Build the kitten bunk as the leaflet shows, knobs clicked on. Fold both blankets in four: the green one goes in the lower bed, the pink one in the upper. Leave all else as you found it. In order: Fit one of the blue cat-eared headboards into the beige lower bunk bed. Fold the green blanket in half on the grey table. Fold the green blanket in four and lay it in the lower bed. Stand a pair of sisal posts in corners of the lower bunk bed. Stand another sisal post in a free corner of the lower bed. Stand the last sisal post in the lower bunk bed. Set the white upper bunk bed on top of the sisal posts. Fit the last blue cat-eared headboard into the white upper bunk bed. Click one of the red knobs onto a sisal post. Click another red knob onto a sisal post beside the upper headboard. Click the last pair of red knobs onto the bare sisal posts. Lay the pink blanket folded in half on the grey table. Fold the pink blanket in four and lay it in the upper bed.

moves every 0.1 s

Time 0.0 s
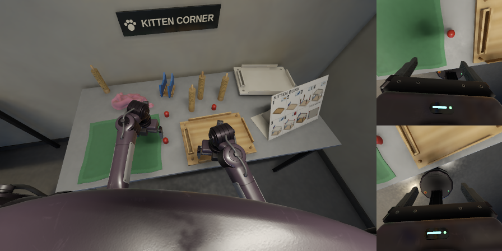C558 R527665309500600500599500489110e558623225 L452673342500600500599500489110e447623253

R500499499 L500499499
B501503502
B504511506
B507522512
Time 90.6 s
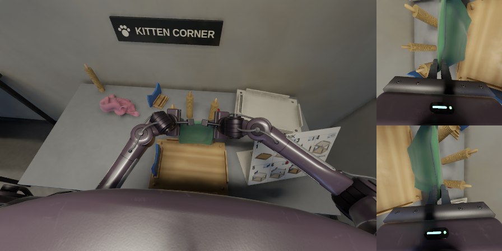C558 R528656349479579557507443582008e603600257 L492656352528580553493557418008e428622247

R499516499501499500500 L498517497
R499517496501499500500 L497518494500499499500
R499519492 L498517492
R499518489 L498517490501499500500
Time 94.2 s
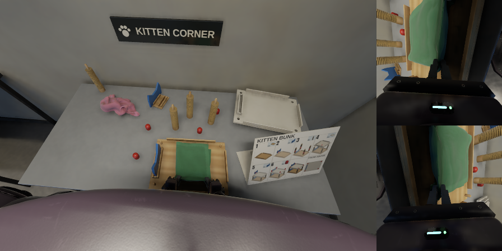C558 R524709296479569570505430571008e594612234 L488708298529569566495570429008e416615222

R500501497501500500500 L500501496
R500500498
L499500499
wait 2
R500500499
hold
R500500498 L500499498
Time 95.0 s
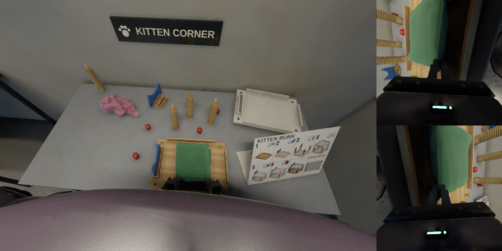C558 R524709295479568570505429570008e594613233 L488709297529569566495570429008e416614221

R500500497 L500499497
R499499495 L499499495
R499499495 L499499495
R500499496 L499499496
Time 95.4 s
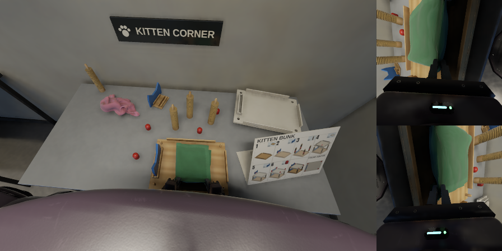C558 R523709294479568570505429570008e594613232 L488708296529569566495570429008e416614221

hold
R500500498
R500500499
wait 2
R500499499 L500499499
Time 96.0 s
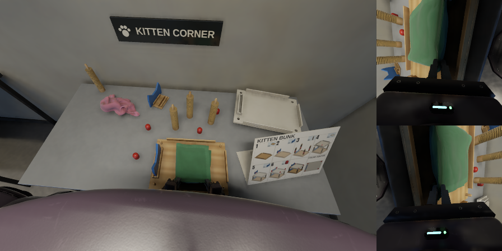C558 R524708293479568570505429570008e594613232 L488708296529569566495570429008e416614220

R500498499500500500513 L500498498501500500514
R500497498 L500497498
R500496497500500500519 L499496498500500500520
R500495496 L499495497
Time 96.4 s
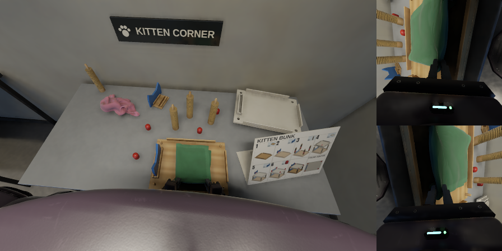C558 R524707293479568570505429571022e595612232 L488707295529569566495570429016e415614220

R500494496500500500518 L499494496500500500525
R499493496 L498493495
R500492495500500500503 L498492495501500500503
R501492495 L498491495500500500500
